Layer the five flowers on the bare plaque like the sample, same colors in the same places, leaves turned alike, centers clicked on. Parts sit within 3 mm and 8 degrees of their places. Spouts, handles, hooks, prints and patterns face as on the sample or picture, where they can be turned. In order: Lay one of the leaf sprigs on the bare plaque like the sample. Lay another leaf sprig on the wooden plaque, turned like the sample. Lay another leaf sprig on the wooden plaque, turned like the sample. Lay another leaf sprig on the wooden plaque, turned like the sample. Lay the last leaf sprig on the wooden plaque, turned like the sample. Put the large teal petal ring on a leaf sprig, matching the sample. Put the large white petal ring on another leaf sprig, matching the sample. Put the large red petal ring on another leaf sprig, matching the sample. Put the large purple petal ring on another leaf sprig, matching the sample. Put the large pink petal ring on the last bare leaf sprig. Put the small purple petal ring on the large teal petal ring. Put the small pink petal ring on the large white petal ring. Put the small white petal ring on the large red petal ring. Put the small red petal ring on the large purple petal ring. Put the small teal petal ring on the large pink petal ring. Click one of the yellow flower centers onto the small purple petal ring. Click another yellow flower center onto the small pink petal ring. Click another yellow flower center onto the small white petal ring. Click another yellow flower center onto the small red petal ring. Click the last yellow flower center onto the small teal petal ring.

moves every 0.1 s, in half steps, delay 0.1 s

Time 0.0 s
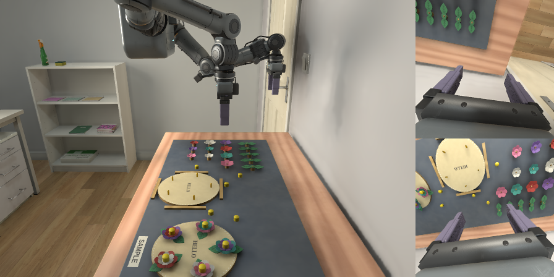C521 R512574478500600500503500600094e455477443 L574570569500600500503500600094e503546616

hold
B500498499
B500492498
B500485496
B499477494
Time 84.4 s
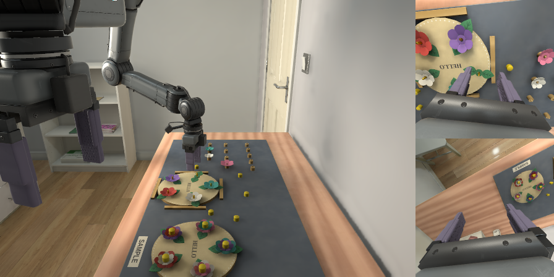C521 R456542324500600500529500596094e391445305 L487619482500600500531500595058e412539524

L583502544500518500500
L579504542501518499500
L572506537501516499500
L559506533500512500500
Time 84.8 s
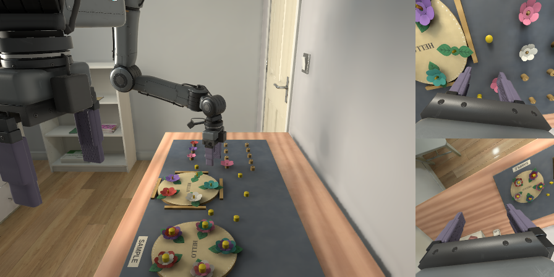C521 R456542324500600500529500596094e391445305 L505619491500600500545500589058e423543516

L546504523500510500500
L530504516501508499500
L518502511
L507502505
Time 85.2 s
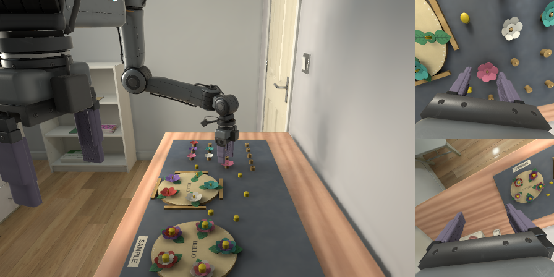C521 R456542324500600500529500596094e391445305 L516620497500600500552500585058e433544515

L503500500500500500500
L500500500
hold
hold
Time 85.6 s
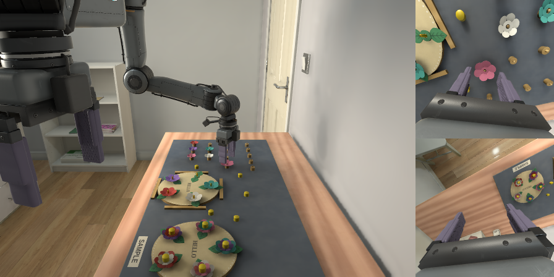C521 R456542324500600500529500596094e391445305 L517621497500600500553500585058e434544515

hold
L500506500e507500507
L500514500e509500513
L501518501
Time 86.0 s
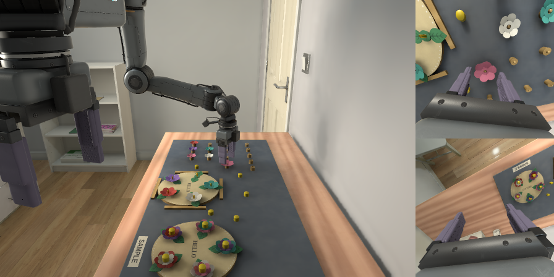C521 R456542324500600500529500596094e391445305 L517622497500600500552500585058e434544516

L500520500
L499518499
L500512500500500500490
hold
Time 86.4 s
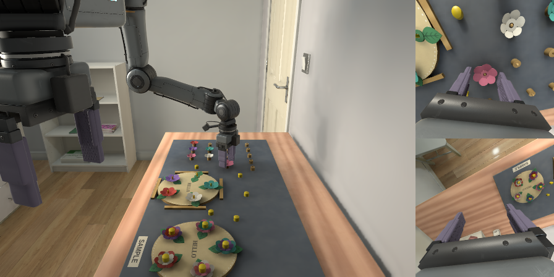C521 R456542324500600500529500596094e391445305 L517626497500600500552500585058e436544518

L500500500
L500496500
hold
L500498500
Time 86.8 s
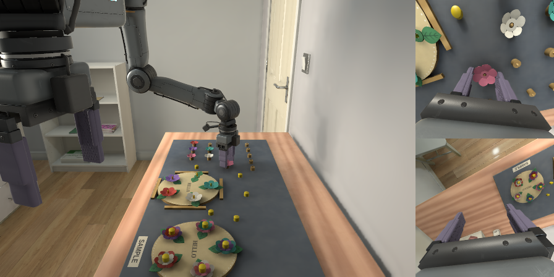C521 R456542324500600500529500596094e391445305 L517625498500600500552500585049e436544519

L500496500
L500494500
L500490500
L499484501
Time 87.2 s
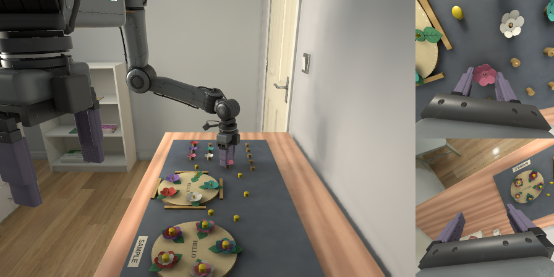C521 R456542324500600500529500596094e391445305 L517624497500600500552500585049e436544518

L497478500
L489476491500498500500
L476478479500496500500
L451486464500490500500
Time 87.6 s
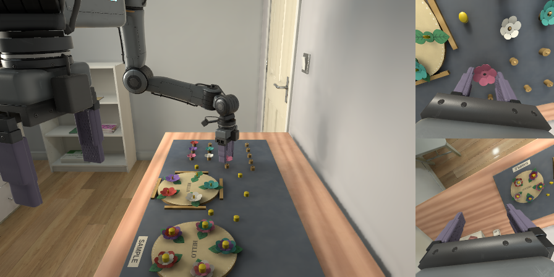C521 R456542324500600500529500596094e391445305 L515620496500600500552500586049e433544516

L427492450500486500500
L417500441500484500500
L418506439500482500500
L429510448499484501500
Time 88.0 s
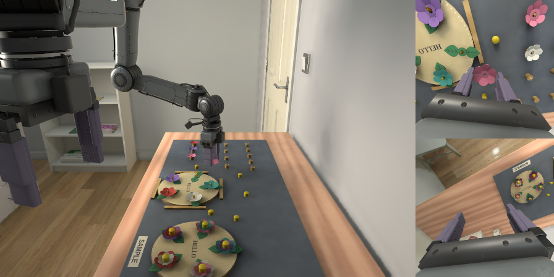C521 R456542324500600500529500596094e391445305 L500618485500600500542500591049e422542518

L441510459499488501500
L462506473500492500500
L478504485500496500500
L490502492
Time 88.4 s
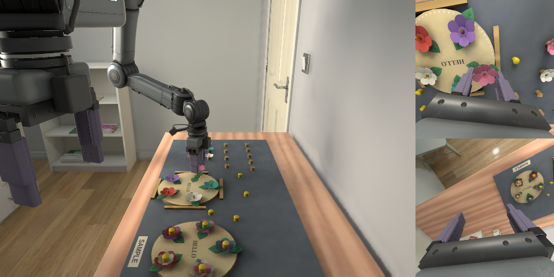C521 R456542324500600500529500596094e391445305 L488620477500600500534500594049e417540524

hold
hold
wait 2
L500504500
L503508500
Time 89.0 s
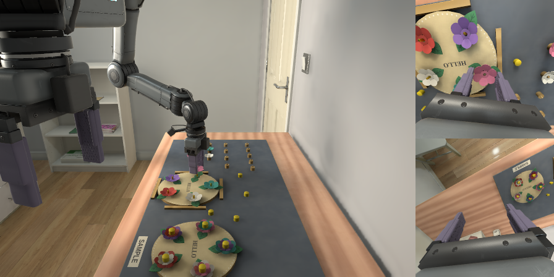C521 R456542324500600500529500596094e391445305 L488620476500600500534500594049e417540525

L503512500
L500516500
L500516500
L500516500
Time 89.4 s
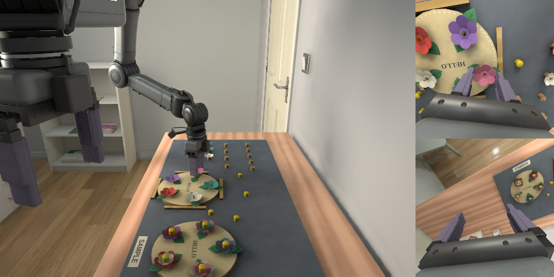C521 R456542324500600500529500596094e391445305 L488623476500600500534500594049e418540525

L500512500
L500508500500500500509
hold
hold
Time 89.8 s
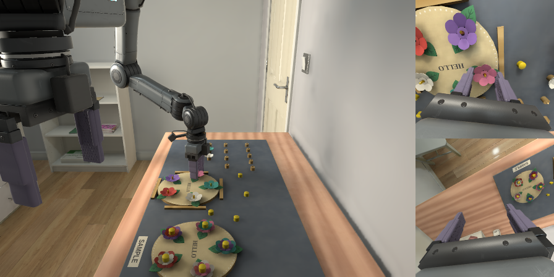C521 R456542324500600500529500596094e391445305 L488626476500600500534500594049e419540525

hold
hold
hold
hold
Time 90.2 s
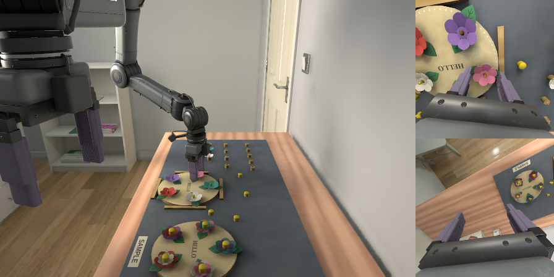C521 R456542324500600500529500596094e391445305 L488626476500600500534500594058e419540525

L500496500
L500492500
L500486500
L499480501
L498478510
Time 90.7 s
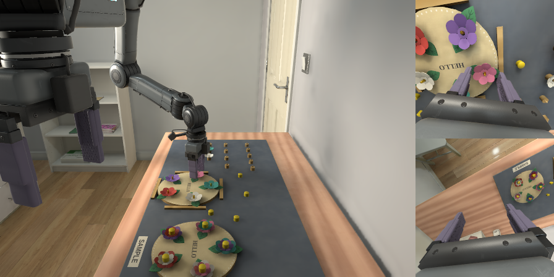C521 R456542324500600500529500596094e391445305 L488624476500600500534500594058e418540525

L497478524500500500486
L496482544500502500500
L493490563
L490496582500502500500
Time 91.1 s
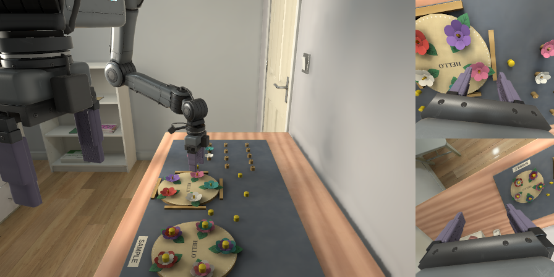C521 R456542324500600500529500596094e391445305 L487619481500600500535500594058e413539525

L491498592500504500500
L490500596
L490500596501502499500e475490490
L490502596500504500500e483494491
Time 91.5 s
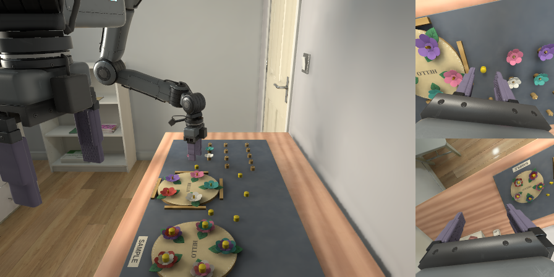C521 R456542324500600500529500596094e391445305 L485619498500600500537500593044e404536522

L492502596500504500500e494500487
L491504589e499502490
L492506580500502500500e504502499
L494506568e508502506
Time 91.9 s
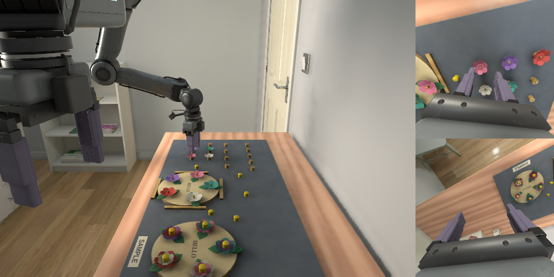C521 R456542324500600500529500596094e391445305 L483619521500600499539500592044e402536519

L496506552501502501500e507502510
L496506534e505502509
L499502520e501500507
L498500510e500500503
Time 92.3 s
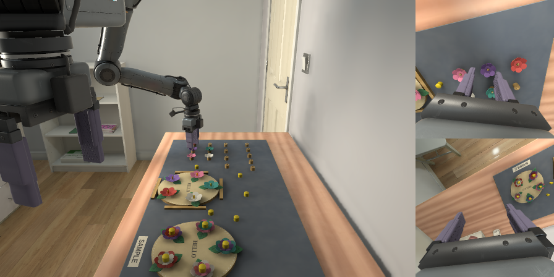C521 R456542324500600500529500596094e391445305 L481621533500600500540501592044e404536521

L500500503e499500501
Le497500500
hold
hold
L500506500
